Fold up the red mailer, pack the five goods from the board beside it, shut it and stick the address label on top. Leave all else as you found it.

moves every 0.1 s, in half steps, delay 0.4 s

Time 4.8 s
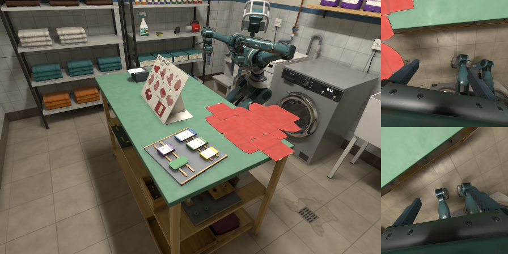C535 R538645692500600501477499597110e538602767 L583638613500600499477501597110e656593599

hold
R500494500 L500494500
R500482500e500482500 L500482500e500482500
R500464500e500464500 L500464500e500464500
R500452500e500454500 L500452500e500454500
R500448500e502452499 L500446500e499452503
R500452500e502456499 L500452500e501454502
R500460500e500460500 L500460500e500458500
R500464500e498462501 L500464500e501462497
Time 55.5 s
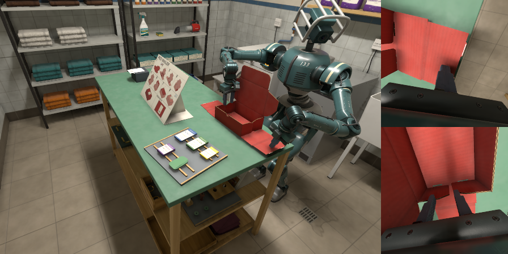C535 R564656538506600502416507447042e563605612 L609669452490598516551519416000e685635453

hold
hold
L496504500499500498500
hold
hold
L496502500
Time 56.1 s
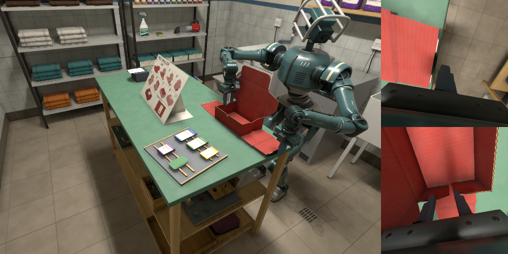C535 R564656538506600502416507447042e563605612 L615670444499600500552501415000e687631451

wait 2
R495552504 L493512503
R495556504 L489522505
R495560504 L487526506
R496564506 L488522503
L490516502
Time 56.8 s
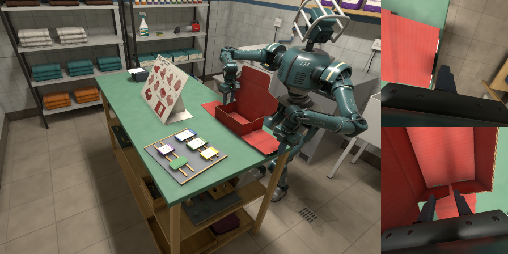C535 R564656538506600502416507447042e563605612 L615670444500600500552500415000e687631451

R494564507
R495504498500500500500 L496500497
hold
hold
hold
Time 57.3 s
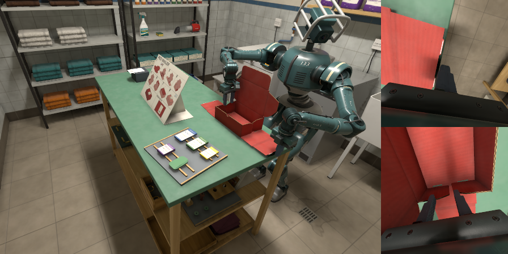C535 R564656538507600502416507447042e563605612 L613674446500600500552500415000e686633452

hold
hold
hold
L500498500500500500540
L498476501500498500540
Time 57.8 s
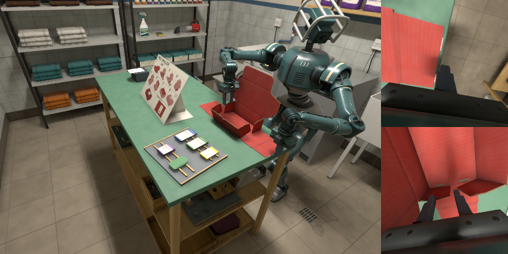C535 R563656538507600503416507447042e563605612 L613674446500600500552500415000e686633452

L495450504500492500540e493464490
L485436516500470500540e486452489
L477436526500448500540e475456494
L470442534500434500540e468458498
L467448538500426500540e464452499
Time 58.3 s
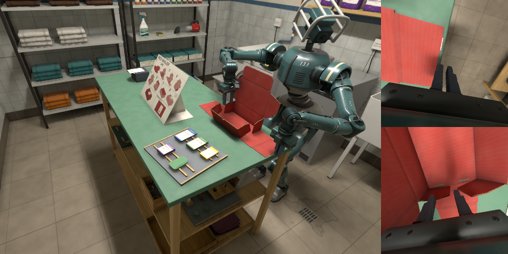C535 R563656538506600502416507447042e563605612 L613672446500600500553500415013e686632452

L467450538501424497540e463448502
L466452541502424499537e461452506
L463458549501424502500e464458508
L457466558499426503500e456470514
L450480572498428505500e450484520
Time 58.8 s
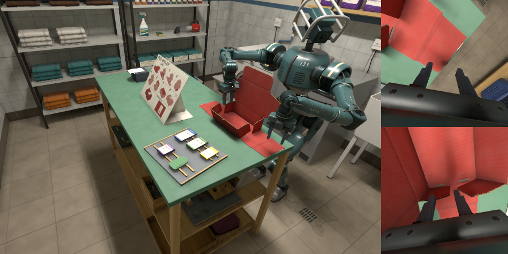C535 R563656538506600502416507447042e563605612 L607657452500600500582500443053e679619450

L447494583499430507500
L446502586499436507500
L449512580499444507500
L466528554500464504500
L483540526499482503500
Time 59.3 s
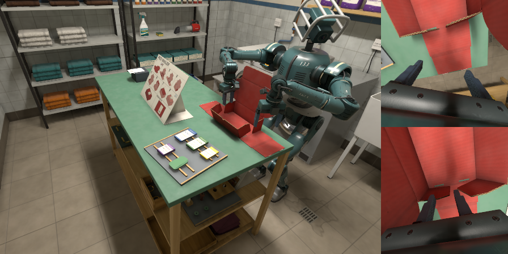C535 R563656538506600502416507447042e563605612 L596646467498600499599502515095e668610453

L494530507
hold
L498500501
hold
hold
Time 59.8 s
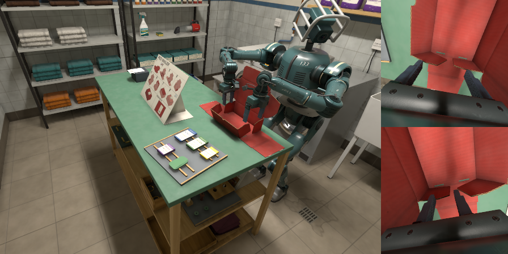C535 R563656538506600502416507447042e563605612 L586650484494600496584508554095e657613460

hold
L502500499
L503498501
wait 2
L499500498
hold
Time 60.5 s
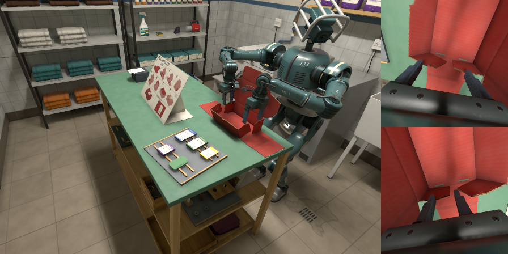C535 R563656538506600502416507447042e563605612 L586652484493600495584508554095e657613460

L499504498
L501514497
L503522496
L503526496
R500504504 L503522496
R493488514 L503522496
R490478516
R493482508
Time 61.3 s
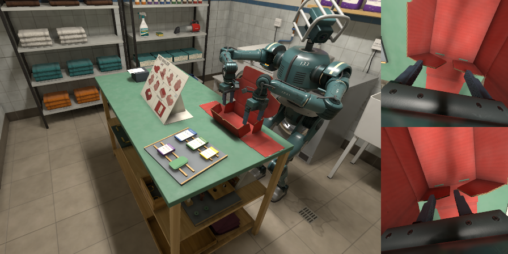C535 R563656538506600502416507447042e563605612 L586653484493600495584508554095e658615460

R496496502
hold
hold
R465492519499484503460 L508524503502500495460
R433484541497468508460 L514528507504500494460
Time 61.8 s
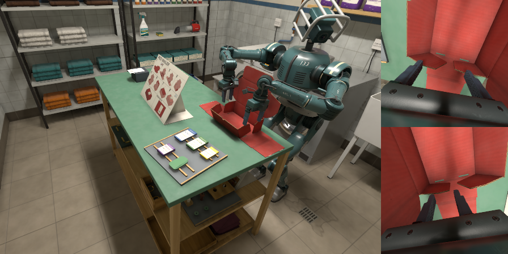C535 R562653541506600502416506447042e563603615 L586654484491599495584510554095e659615459

R423486552495454509461 L515530508505500491460
R432496552496444506500 L512532507506500488469
R442506550497438504500e501498544 L510530506507500488500
R451514546499436503500 L507528506507500488500
R457516545500434500500
